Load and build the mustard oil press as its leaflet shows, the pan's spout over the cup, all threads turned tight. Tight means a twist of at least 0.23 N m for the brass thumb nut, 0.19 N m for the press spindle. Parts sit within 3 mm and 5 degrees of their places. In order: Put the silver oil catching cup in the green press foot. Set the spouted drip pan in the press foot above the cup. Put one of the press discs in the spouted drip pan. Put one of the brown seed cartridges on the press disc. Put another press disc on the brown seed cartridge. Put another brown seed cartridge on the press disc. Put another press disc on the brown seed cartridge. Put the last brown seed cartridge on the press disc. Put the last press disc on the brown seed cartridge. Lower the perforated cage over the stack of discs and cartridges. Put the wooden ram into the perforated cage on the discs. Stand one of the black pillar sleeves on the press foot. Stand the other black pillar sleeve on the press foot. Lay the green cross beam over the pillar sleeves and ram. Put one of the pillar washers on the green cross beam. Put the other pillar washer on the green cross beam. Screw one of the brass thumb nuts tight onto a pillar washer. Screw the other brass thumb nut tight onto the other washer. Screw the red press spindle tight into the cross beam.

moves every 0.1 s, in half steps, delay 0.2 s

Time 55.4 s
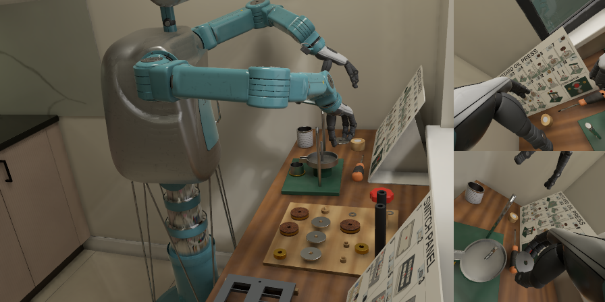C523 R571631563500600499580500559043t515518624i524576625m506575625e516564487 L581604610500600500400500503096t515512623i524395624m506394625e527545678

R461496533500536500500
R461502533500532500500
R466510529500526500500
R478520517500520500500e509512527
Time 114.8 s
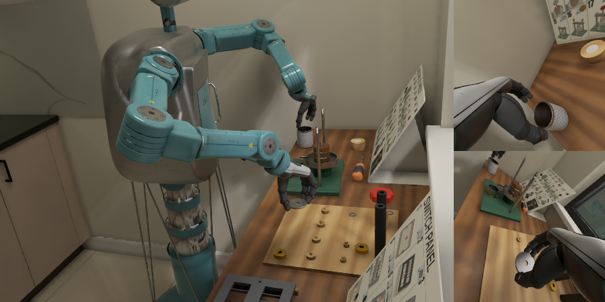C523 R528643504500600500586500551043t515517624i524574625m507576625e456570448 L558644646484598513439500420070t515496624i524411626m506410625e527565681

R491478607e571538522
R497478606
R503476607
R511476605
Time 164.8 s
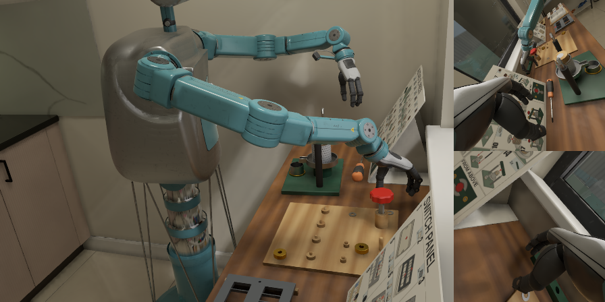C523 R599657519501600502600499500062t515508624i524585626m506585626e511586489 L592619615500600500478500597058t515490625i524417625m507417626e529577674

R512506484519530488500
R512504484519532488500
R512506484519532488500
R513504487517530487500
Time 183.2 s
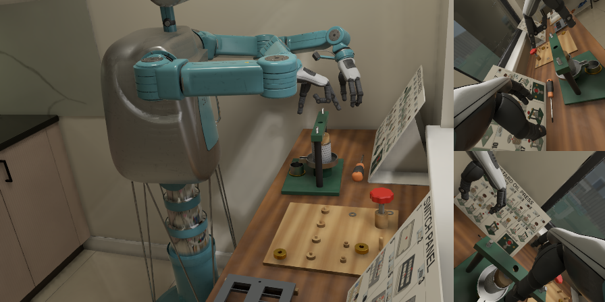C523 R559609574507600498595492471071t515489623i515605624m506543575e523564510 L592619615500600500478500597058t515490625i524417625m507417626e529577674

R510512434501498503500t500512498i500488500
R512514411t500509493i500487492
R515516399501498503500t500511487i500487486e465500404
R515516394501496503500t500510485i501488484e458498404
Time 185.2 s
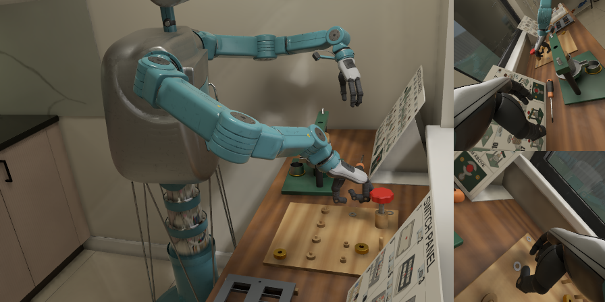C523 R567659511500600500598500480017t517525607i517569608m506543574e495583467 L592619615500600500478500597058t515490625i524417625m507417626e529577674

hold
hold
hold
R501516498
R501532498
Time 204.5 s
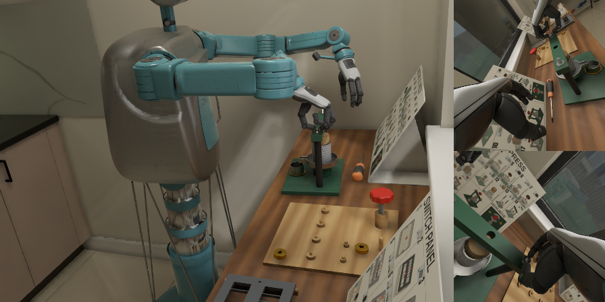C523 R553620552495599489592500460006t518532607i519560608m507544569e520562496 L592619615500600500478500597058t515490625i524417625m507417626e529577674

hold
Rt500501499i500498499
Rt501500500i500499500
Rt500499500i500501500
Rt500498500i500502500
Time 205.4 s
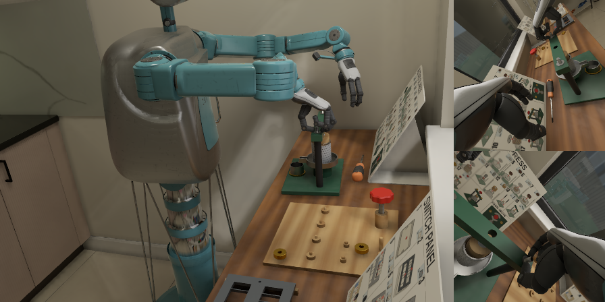C523 R553621552496599489592500460009t518529607i518563608m507544569e520562496 L592619615500600500478500597058t515490625i524417625m507417626e529577674

R500460500m500500503e499472497
R500454500e499458497
R500458500e498456499
R500470500m499500501e498466499
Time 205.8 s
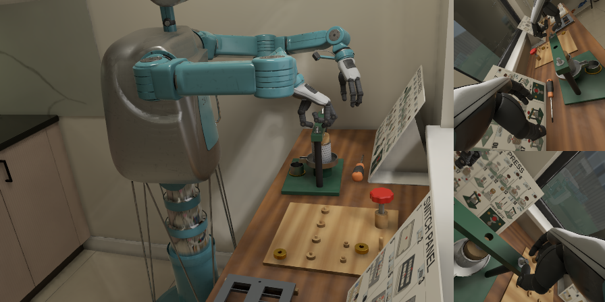C523 R553615552496599489592499460012t517528607i518566608m507544573e520557496 L592618615500600500478500597058t515490625i524417625m507417626e529577674

R500482500e499480502
hold
hold
hold
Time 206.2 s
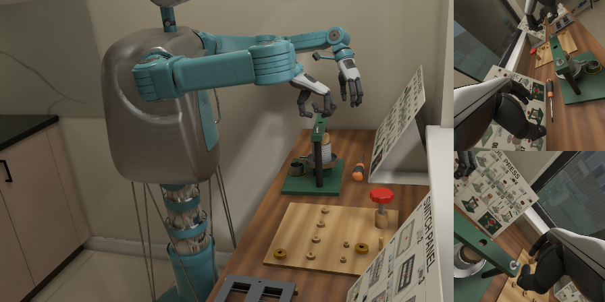C523 R553609552496599489592500460012t517528607i518566608m506544574e519552496 L592619615500600500478500597058t515490625i524417625m507417626e529577674

hold
Rt501498504i499504506m500500505
Rt501487513i499516514m499504521
Rt501475517i501529516m499525542
Rt499467512i504531510m500548544
Rt499473505i504522503m501558530
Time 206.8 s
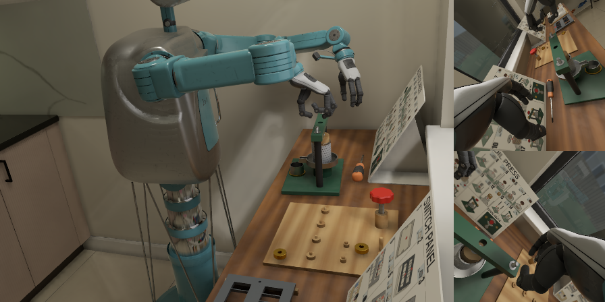C523 R553609552496599489592500460024t518521615i516576619m505544587e519552496 L592619615500600500478500597058t515490625i524417625m507417626e529577674

Rt498484500i505511499m501536511
Rt498493499i504504499m501522501
Rt498497499
hold
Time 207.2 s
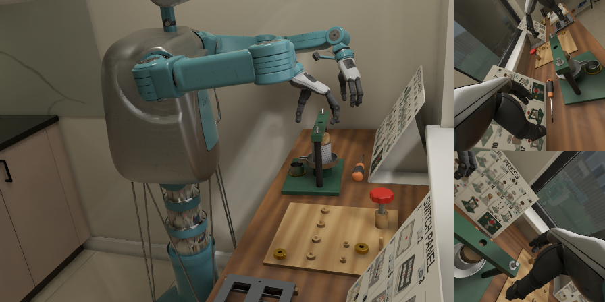C523 R553609552496599489592500460095t517491624i521604625m506598626e519553496 L592619615500600500478500597058t515490625i524417625m507417626e529577674

hold
hold
R492510483502496501500t500507501i500493501m500497500
R481522463502492501500t500513501i500487501m500491500
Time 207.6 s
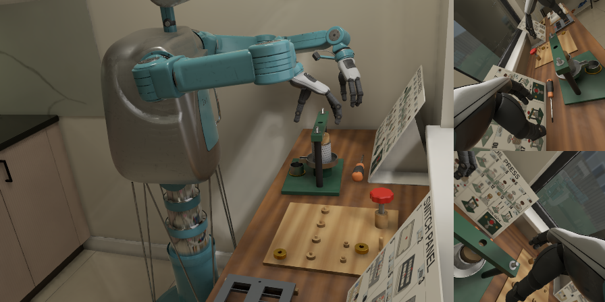C523 R553609552496599489592500460096t515488623i524605624m506606625e519553496 L592619615500600500478500597058t515490625i524417625m507417626e529577674

R470534437503490499500t500516501i500485501m500487500
R462542423503486499500t500513500i500487500m500487500
R458548416504484500500t500513500i500488500m500487500e438518402
R455548412504484500500t500514500i500488500m500488500
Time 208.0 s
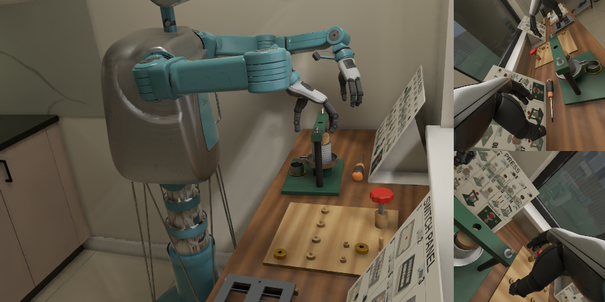C523 R547615541497599490594500467074t516504624i524590625m506594625e513556483 L592619615500600500478500597058t515490625i524417625m507417626e529577674

R455548412504484500500t500508500i500489500m500488500
R455550412503484499500t500505500i500495500m500489500
R456550410503484499500t500503500i500496500m500495500
R456550410504484500500m500496500e377514425
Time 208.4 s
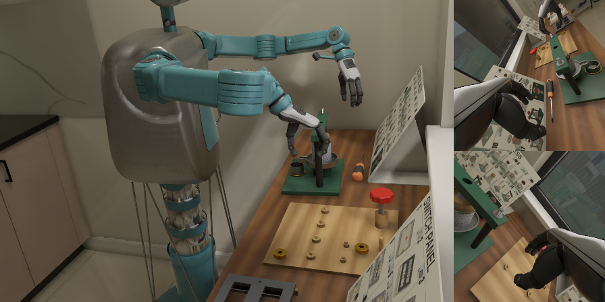C523 R539624525498600493597501477050t516515624i524577625m506581625e501559467 L592619615500600500478500597058t515490625i524417625m507417626e529577674

R456550410504484500500t499500500i500499500m501500500
R455548412503484499500t500502500i500498500m500498500
R453550411503482499500t500501500i500499500m500499500
R456550410505482499500t500504500i500498500m500498500
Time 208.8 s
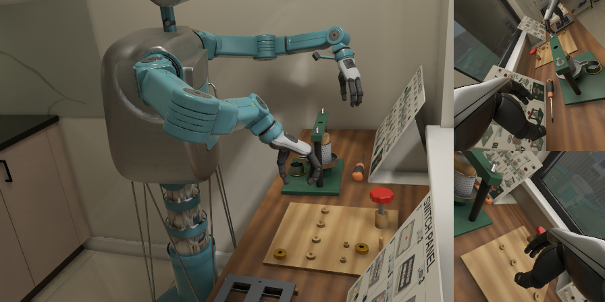C523 R530635507499600495599501489045t515517624i524575625m507577625e476563452 L592618615500600500478500597058t515490625i524417625m507417626e529577674

R456550410507478500500t500501500i500501500m500499500
R457550413507476500500
R458550416505482499500
R462546423503488499500
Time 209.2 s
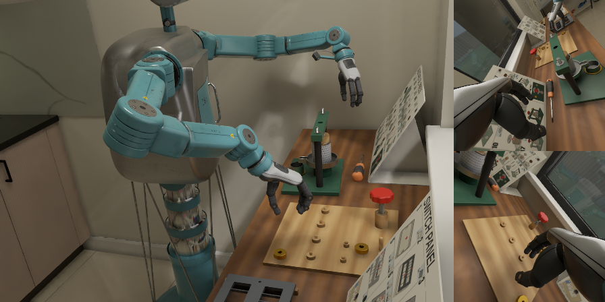C523 R520646487499600499600501506041t515519624i524575625m506575625e444564447 L592619615500600500478500597058t515490625i524417625m507417626e529577674

R471540443
R481530463500498500500
R490518482
R497506493
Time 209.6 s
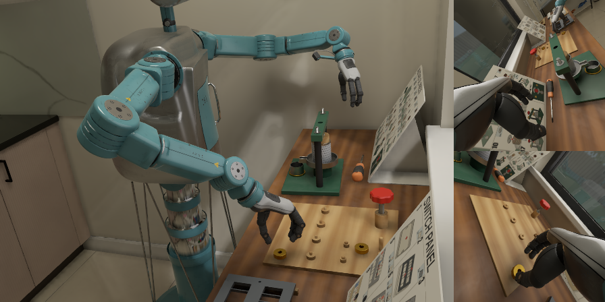C523 R514654475500600500599500512042t515518624i524575625m506575625e437563448 L592619615500600500478500597058t515490625i524417625m507417626e529577674

hold
hold
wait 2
R502518501t500502500i500497500m500498500
R504534500i500499500m500499500
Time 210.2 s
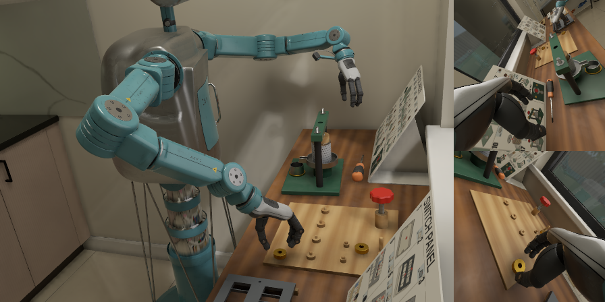C523 R513656473500600500599500512042t515518624i524575625m506575625e436563448 L592619615500600500478500597058t515490625i524417625m507417626e529577674

R503536499t500504500i500498500m500499500
R500526500t500501500
R499514502t500503500i500498500m500498500
Rt500501500
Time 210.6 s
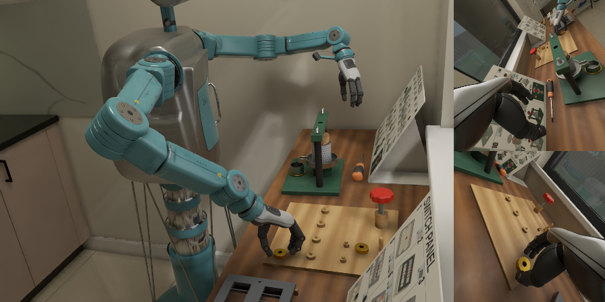C523 R513662473500600500599500512038t515521624i524573625m506574625e441565447 L592619615500600500478500597058t515490625i524417625m507417626e529577674

R500502500t500503500m500499500
Rt499500500m500499500
Rt500499500
Rt500505500i500495500m500496500 L506500506
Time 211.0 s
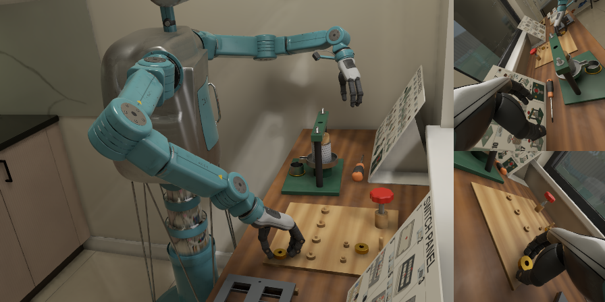C523 R513663473500600500599500512034t515523624i524572625m506572625e442565447 L592619615500600500478500597058t515490625i524417625m507417626e529577674

Rt500505500m500496500 L516500519
Ri500495500m500496500 L525500529
Rt500505500i500495500m500496500 L529500534
Rt500499500i500495500m500496500 L527498533
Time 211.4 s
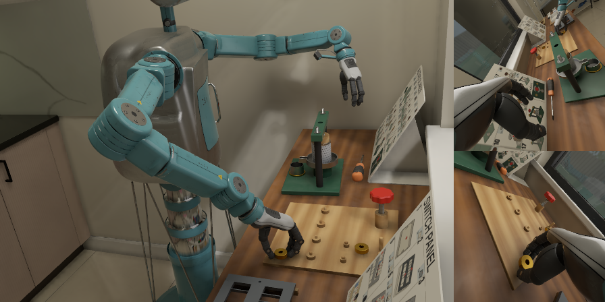C523 R513663473500600500599500512028t515526625i524568625m506569625e442565447 L594619617500600500478500597058t515490625i524417625m507417626e529576673

Rt500502500i500499500m500499500 L525498532
Rt500508498i499497499m500498499 L519500523
Rt501515496i499496498m500496498
R500494500t501516495i499494498m500495498
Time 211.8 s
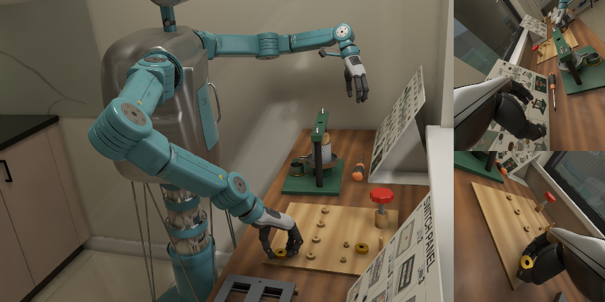C523 R513663473500600500599500512026t515526625i524566626m506567625e442565447 L600619624500600500478500597058t515490625i524417625m507417626e531575670

R500482500t502515496i499493498m500493498
R502470504i499492498
R508466510
R522464525 L502500501
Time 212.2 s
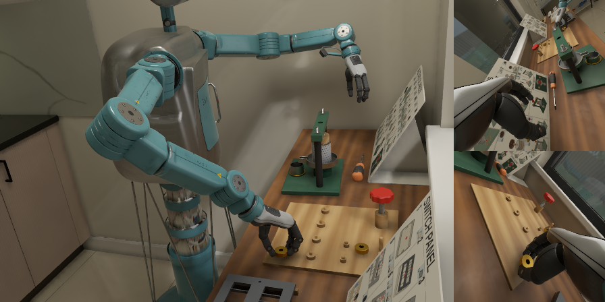C523 R513660473500600500599500511023t515529624i524566625m507567625e441564447 L600618624500600500478500597058t515490625i524417625m507417626e531575669

R540462545
R555458564500498500500
R560458574500496500500
R564458579
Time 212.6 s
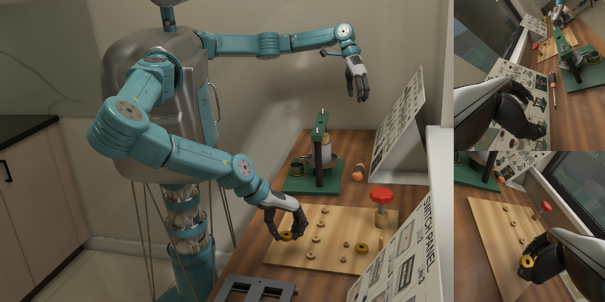C523 R521652482500600500599500512023t515528624i524566625m507567625e444564447 L601618624500600500478500597058t515490625i524417625m507417626e531574669

R566460580501498498500
R566460580501498498500
R566460580
R566460580500498500500
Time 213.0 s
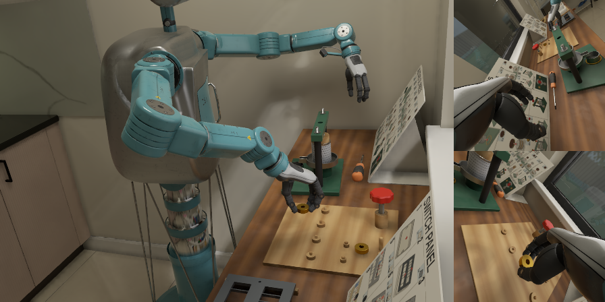C523 R534643498500600500599500514023t515528624i524566625m507567625e462566448 L601618624500600500478500597058t515490625i524417625m507417626e531574669

R566462580500496500500
R567462578
R566460580
R564460579501498498500
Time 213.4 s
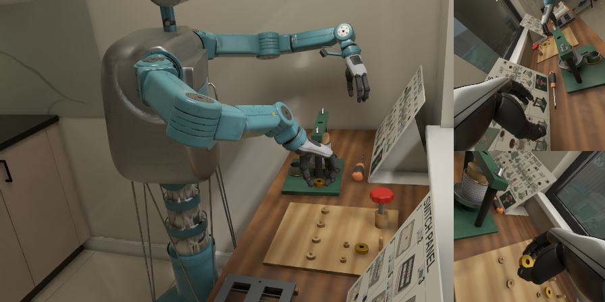C523 R546636513500600500599500516023t515528624i524566625m507567625e477566452 L601618624500600500478500597058t515490625i524417625m507417626e531574669

R563460581
R561460581500498500500
R556460585498498499500
R548460590499496497500e569478572
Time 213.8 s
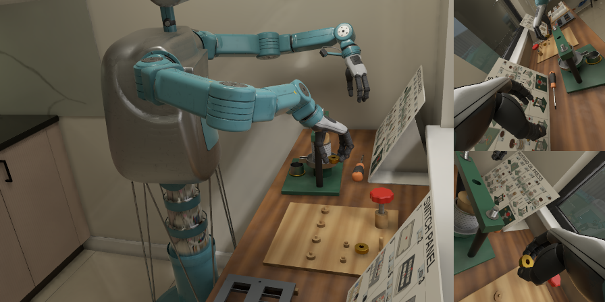C523 R561627531500600500599500517023t515528624i524566625m507567625e499564466 L601618624500600500478500597058t515490625i524417625m507417626e531574669

R539460594
R530458598
R519460600500498500500
R509462601e545480584
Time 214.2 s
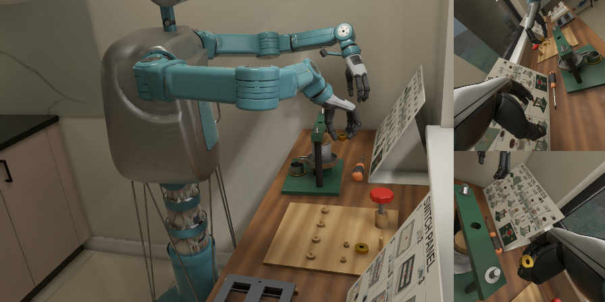C523 R570619551500600500598500519023t515528624i524566625m507567625e512560481 L601618624500600500478500597058t515490625i524417625m507417626e531574669

R498464604e537478581
R488466605501498498500e532480582
R482466603501496498500
R479474600m499492497
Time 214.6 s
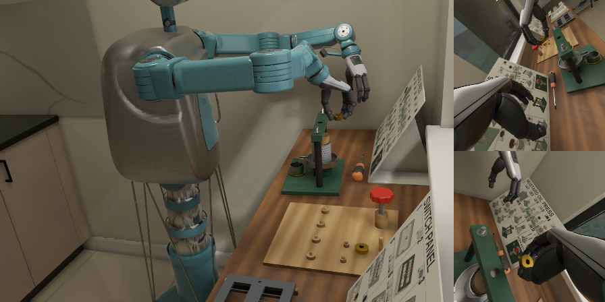C523 R570612569500600500598500520023t515528624i524566625m507567625e519557494 L601619624500600500478500597058t515490625i524417625m507417626e531574669

R480482595500498500500
R484496577500498500500
R489512549
R495518523
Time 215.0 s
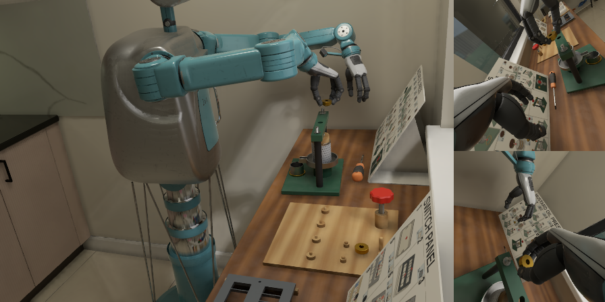C523 R566608591500600500598500522023t516528624i524566625m506567625e524555514 L601618625500600500478500597058t515490625i524417625m507417626e531574669

R499512506e500500507
hold
hold
R500500500
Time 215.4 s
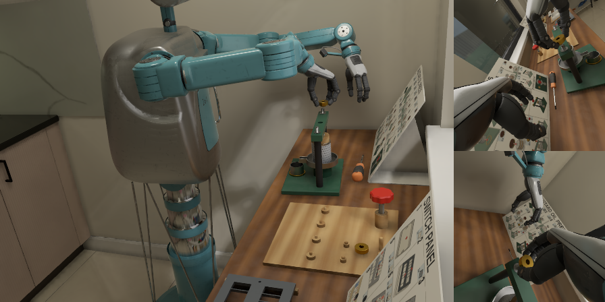C523 R566610594501600500598499522023t516528624i524566625m506567625e524556517 L601618624500600500478500597058t515490625i524417625m507417626e531574669

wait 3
R498504499
R497508501t500514496
R497512501
R499514502
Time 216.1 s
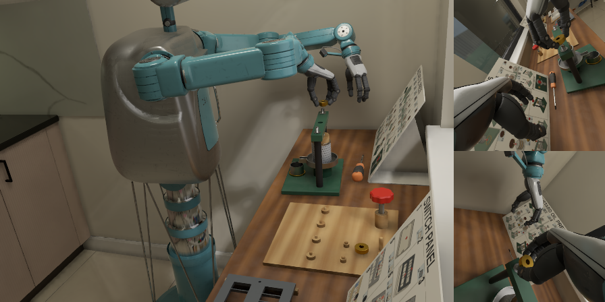C523 R565611594501600500598499522023t516528624i524566625m506567625e524556517 L601618624500600500478500597058t515490625i524417625m507417626e531574669

hold
hold
hold
R500506500
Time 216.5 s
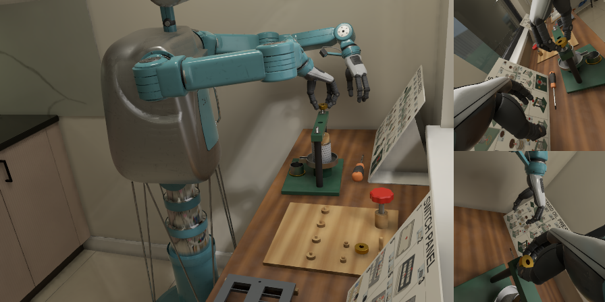C523 R565613595501600500598499522023t515528624i524565625m506567625e524557518 L601618624500600500478500597058t515490625i524417625m507417626e531574669

R500514500500506500500
R500512500500546500500
R502504501500588500500e499526574
R502502501500610500500
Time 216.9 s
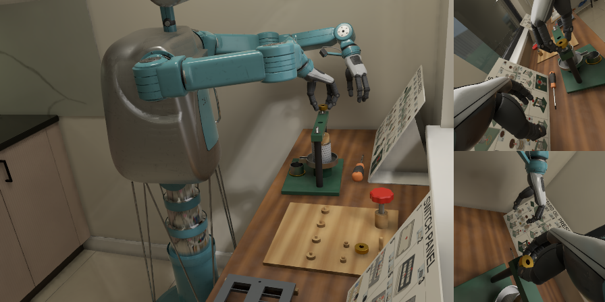C523 R565615594500600500599500517023t515528624i524565625m506566625e524558520 L601618624500600500478500597058t515490625i524417625m507417626e531574669

R503502499500608500500
R500502500498570499500
R498500499498528499500
hold
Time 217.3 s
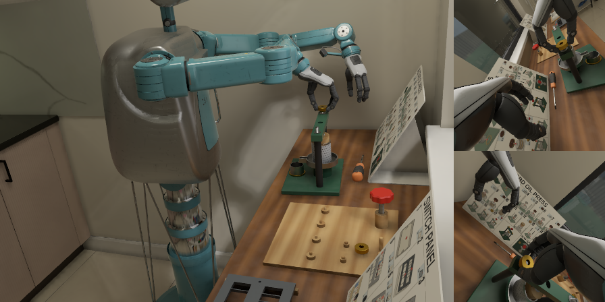C523 R566615595500600501589500454023t514528624i524565625m506566625e523563535 L601618624500600500478500597058t515490625i524417625m507417626e531574669

hold
hold
R500502500t501507499i500497500m500496499
R501502498t500499500i500499500m500499500
R509502494i500501500m500501500
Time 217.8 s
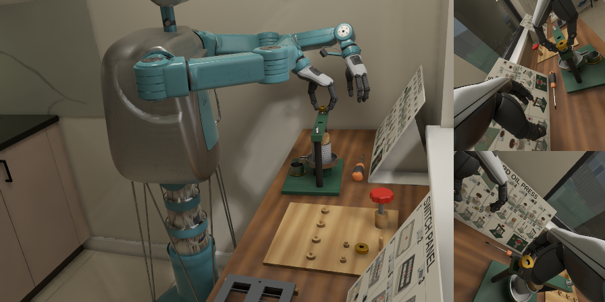C523 R566615595501600500582499443023t514528624i524565625m506566625e523563539 L601619624500600500478500597058t515490625i524417625m507417626e531574669

R516502489502498501500t500499500i500502500m500502500
R522502495500484500500t500499500i500503500m500503500
R527502502500470500500t500501499i500504500m500504500
R530502509500462500500t501502499i500506500m500504500
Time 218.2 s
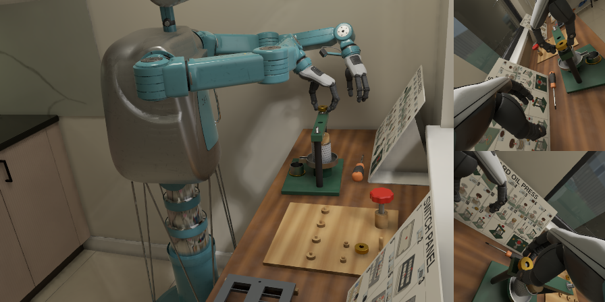C523 R567615594500600500585500447033t513519625i524567625m506568625e523563538 L600618625500600500478500597058t515490625i524417625m507417626e531574669

R533500511500460500500t502505499e504490482
R532500505499458497500t503508499e506490475
R530500497499458497500t502511499e505494465
R523500486501458498500t499511499m500501500
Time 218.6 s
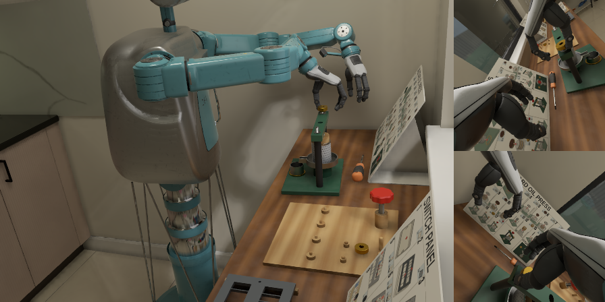C523 R572615596499600500595501468043t516514625i524572625m506572625e523563535 L600619625500600500478500597058t515490625i524417625m507417626e531575669

R513500478500458500500t496510499
R504502474500458500500t492507499
R494502475500458500500t490501500
R482504484500458500500t489495501
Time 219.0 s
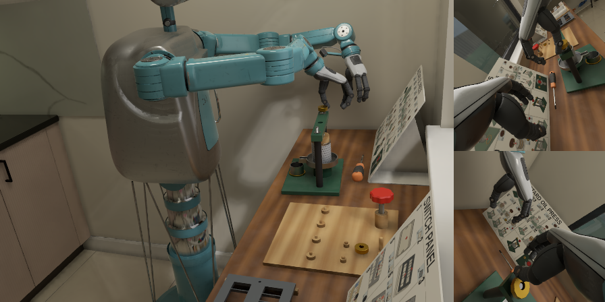C523 R576615594500600500600500500028t522530623i524572625m506573625e524562525 L601619625500600500478500597058t515490625i524417625m507417626e531574669

R473504495500458500500t492490501
R469504509500458500500t495488502
R469502521500456500500t499487502e498498480
R472502530502456501500t502488502e500496493
